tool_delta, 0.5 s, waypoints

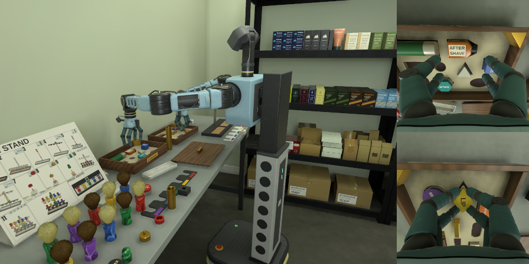R -115 509 1739, 0 100 0, 92 0 -40, 8, tips 19 -11 131, 19 13 131, -19 13 131, -19 -13 130. L -359 465 1325, 0 100 0, 38 0 93, 73, tips 19 45 131, 19 -45 131, -19 -45 131, -19 45 131. Base. Camera 553, 0 30 95, 100 1 0

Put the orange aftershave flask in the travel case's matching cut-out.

R500499511500500500504t500497500i500503500m500503500r500497500 L500500499500500500499t500500500i500500500m500500500r500500500 B500500500
